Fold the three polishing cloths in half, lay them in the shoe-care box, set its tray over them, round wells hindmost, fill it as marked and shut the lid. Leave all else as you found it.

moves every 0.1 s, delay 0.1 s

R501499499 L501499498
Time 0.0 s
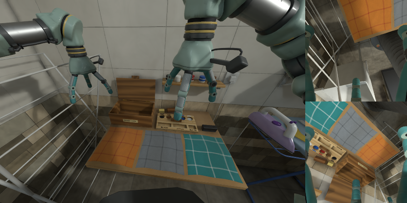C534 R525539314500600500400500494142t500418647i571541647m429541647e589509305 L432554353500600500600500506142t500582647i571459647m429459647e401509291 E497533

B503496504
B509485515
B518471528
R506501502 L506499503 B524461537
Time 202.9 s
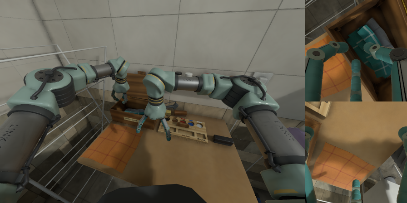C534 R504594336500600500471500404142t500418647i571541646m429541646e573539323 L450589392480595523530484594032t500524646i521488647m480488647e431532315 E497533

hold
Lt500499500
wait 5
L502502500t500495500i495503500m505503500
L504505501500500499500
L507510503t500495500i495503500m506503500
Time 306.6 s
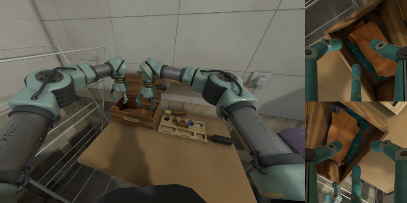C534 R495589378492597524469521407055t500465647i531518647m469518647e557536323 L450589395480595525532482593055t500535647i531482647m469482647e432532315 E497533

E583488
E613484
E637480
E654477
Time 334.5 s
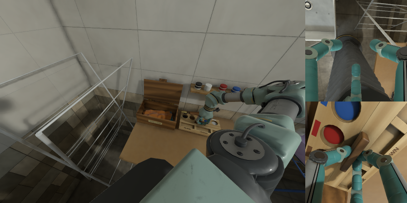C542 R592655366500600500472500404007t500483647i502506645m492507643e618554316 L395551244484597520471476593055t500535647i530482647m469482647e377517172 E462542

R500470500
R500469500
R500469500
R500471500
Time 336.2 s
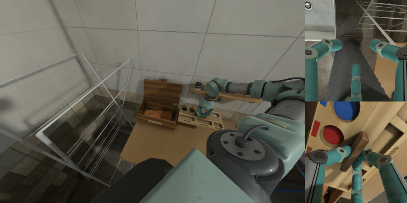C542 R586637368500600500472500404007t500483647i503506645m492507643e620551312 L395551244484597520471476593055t500535647i530482647m469482647e377517172 E462542

R463497508
R462497508501499500500t499529482i482475480
R462497509t499529482
R461497509t499529481
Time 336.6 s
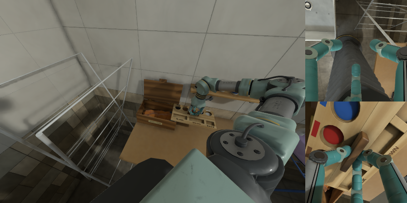C542 R573637372501600500473500404007t500483647i503506645m492507643e615553319 L395551244484597520471476593055t500535647i530482647m469482647e377517171 E462542

R462497509t499529481
R462497509t499529481i483475480
R462497509t499529481
R462498509t499529481
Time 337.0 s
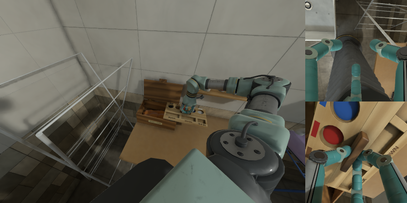C542 R558637376501600500474501404006t500483646i503506645m493507643e607557329 L395551244484597520471476593055t500535647i530482647m469482647e377517171 E462542

R462498510501499500500t499529481
R462498511t499529481i483474481e472506525
R462498511t499529481
R463498512t498530481i484474481
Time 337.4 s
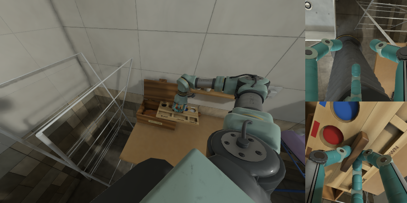C542 R545637380501600501474501403006t500483646i503506646m493507643e598560337 L395551244484597520471476593055t500535647i530482647m469482647e377517171 E462542

R463498512t498530481
R463499512501499499500t498530481
R463499512t498530481
R463499512t498530481
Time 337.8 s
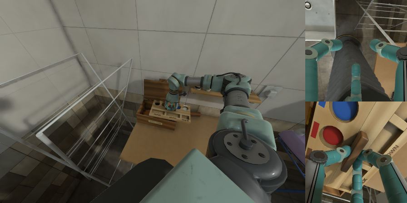C542 R532637385502600501475502403006t500483646i503506646m493507643e588562344 L395551244484597520471476593055t500535647i530482647m469482647e377517171 E462542

R463499512t498530481
R464500513t498530481
R467501512t498530481i484474481
R471501510t498530480
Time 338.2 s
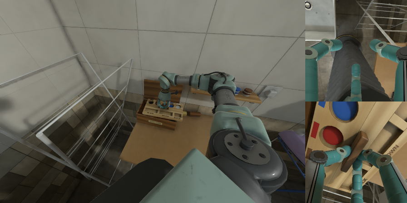C542 R521638389502600501475502403006t500483646i503506646m493507643e579564349 L395551244484597520471476593055t500535647i530482647m469482647e377517171 E462542

R477501508t498530480
R483500505t498530480
R491499503t498530480
Rt498530481i485474482
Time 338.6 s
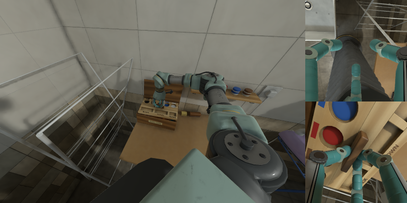C542 R513639392502600501475502403006t500483646i503506646m493507643e570565352 L395551244484597520471476593055t500535647i530482647m469482647e378517171 E462542

Rt498530481
Rt498530481
Rt498530481
Rt498530481
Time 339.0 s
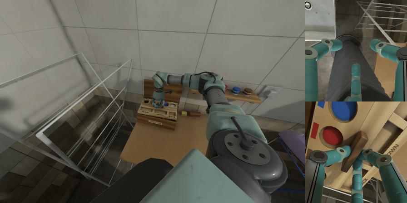C542 R513639392502600501475502403006t500483647i504506646m494507642e569566352 L395551244484597520471476593055t500535647i530482647m469482647e377517171 E462542

Rt498530481
Rt498530480
R501498498t498530480i485474482
Rt498530480
Rt498530480
Rt498530480
Rt498530480
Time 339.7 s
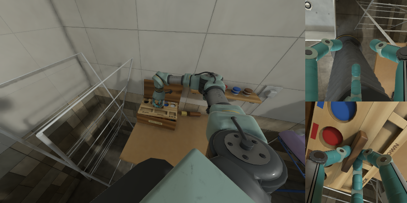C542 R513639392502600501475502403006t500483646i504506646m494507642e569566352 L395551244484597520471476593055t500535647i530482647m469482647e377517171 E462542

Rt498530480i485474482
Rt498531480
R500498499t498531480
R500499499500501500500t498531480
R500499499499502500500t498531480i486474483
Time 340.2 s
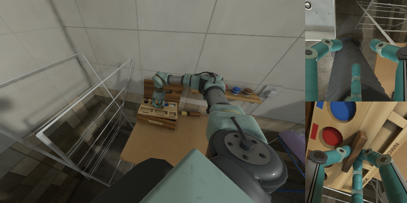C542 R513639392502600501475502403006t500483646i504505646m494507642e569566352 L395551244484597520471476593055t500535647i530482647m469482647e378517171 E462542

R500499499499503499500t498531480
R500499499499504499500t498531480i485473482m520487483
R499500499t498531480
R499500499500503499500t498531480
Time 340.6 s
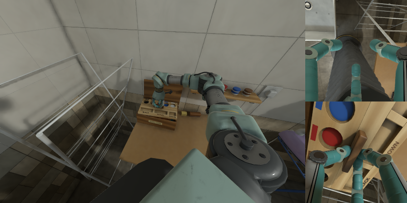C542 R513640392503600500472501404006t500483646i505505646m495507642e568566353 L395551244484597520471476593055t500535647i530482647m469482647e377517171 E462542

R499500499500503499500t498531480i484475482m518485484
Rt498531480
R501499499500502500500t498531480
R501498499t498531480i484474481m518487484
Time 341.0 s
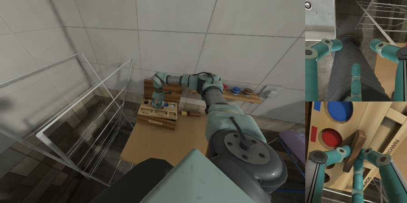C542 R513640392504600500469501405006t500483646i505505647m496507642e567566353 L395551244484597520471476593055t500535647i530482647m469482647e378517171 E462542

Rt498531480
Rt498531480i484475482m518485484
Rt498531480
Rt498531480
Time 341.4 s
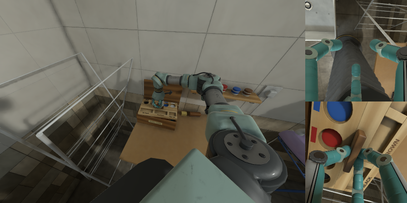C542 R513641392503600500468501405006t500483646i506505647m496507641e567566353 L395551244484597520471476593055t500535647i530482647m469482647e378517171 E462542

Rt498531480i483474481m518487484
Rt498531480m518486484
R500498499500501500500t498531480i484475482m517485484
R500498499499503500500t498531480
R500497499499504500500t498531480
R499497499499504500500t498531480i483475481m518486484
R499497499500504500500t498531480
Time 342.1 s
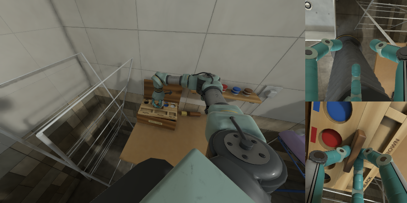C542 R513641392503600498465500406006t500483646i506505647m496507641e567566353 L395551244484597520471476593055t500535647i530482647m469482647e378517171 E462542

R499497499500504500500t498531480
R500498499500504499500t498531480i483476482m517485484
Rt498531480
R500498499500502500500t498531480i483475481m518486484
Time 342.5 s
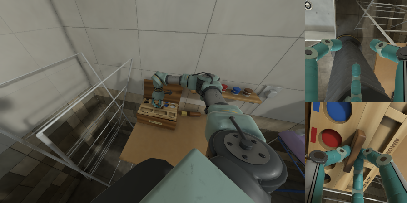C542 R512640392504600498460500408006t500483646i506505647m496507641e566567353 L395551244484597520471476593055t500535647i530482647m469482647e378517171 E462542

Rt498531480
Rt498531480
Rt498531480i483476482m517485484
Rt498531480
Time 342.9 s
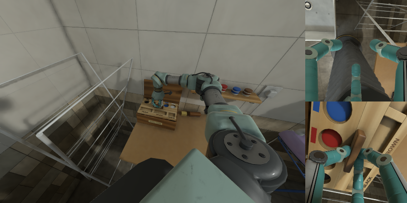C542 R512640393504600498459499409006t500483646i506505647m497507641e566567353 L395551244484597520471476593055t500535647i530482647m469482647e378517171 E462542

Rt498531480m518486484
Rt498531480
Rt498531480
Rt498531480m517485484
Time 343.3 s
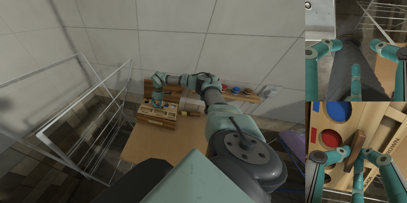C542 R512640393504600498459499409006t500483646i506505647m497507641e566567353 L395551244484597520471476593055t500535647i530482647m469482647e378517171 E462542

Rt498531480
Rt498531480m518486484
R501497498500501500500t498531480
Rt498531480i482476482
R501498498500502499500t498531480i482477482m517485484
Rt498531480
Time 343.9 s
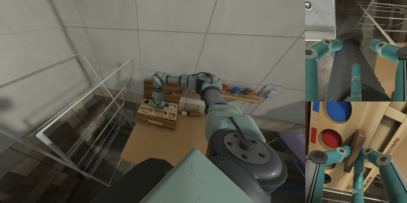C542 R512640392504600498458499409006t500483646i506505647m497507641e566567353 L395551244484597520471476593055t500535647i530482647m469482647e378517171 E462542

Rt498531480i482476482m518486484
Rt498531480
R500499499t498531480i482477482m517485484
R500500499t498531480
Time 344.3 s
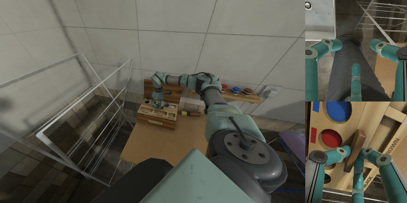C542 R513641392504600497457500410006t500483646i506505647m497508641e566567353 L395551244484597520471476593055t500535647i530482647m469482647e378517171 E462542

R500501498t498531480m518486484
R500501498t498531480
R500501498t498530480
R500501499t498531480m517485484
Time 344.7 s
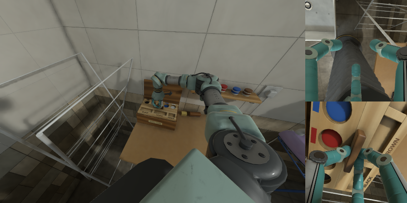C542 R512642392504600498457500409006t500483646i506505647m497508641e566567353 L395551244484597520471476593055t500535647i530482647m469482647e378517171 E462542

R501501499t498531480
R501501499t498531480
Rt498530480
Rt498530480
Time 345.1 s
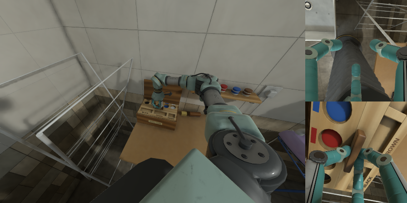C542 R513643392504600497457500409006t500483646i506505647m497507641e566568353 L395551244484597520471476593055t500535647i530482647m469482647e378517171 E462542

Rt498530480m518485483
Rt498530480
Rt498530480
R500499498t498530480i482478482
R500500498t498530480
R500502498t498530480
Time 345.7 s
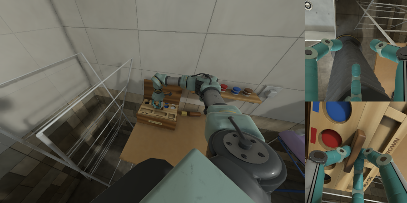C542 R512643392504600497457500409006t500483646i506505647m497508641e566568353 L395551244484597520471476593055t500535647i530482647m469482647e378517171 E462542

R500503499t498530480
R500504499t498530480
R500504499t498530480
R500505499t498530480
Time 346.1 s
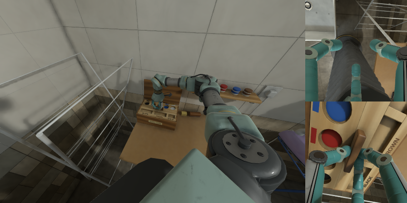C542 R512645392504600497458500409006t500483646i506505647m497508641e565569353 L395551244484597520471476593055t500535647i530482647m469482647e378517171 E462542

R501505499t498530480m518484482
R501505499t498530480
R501505499t498530480
R500505498t498530480i481479482
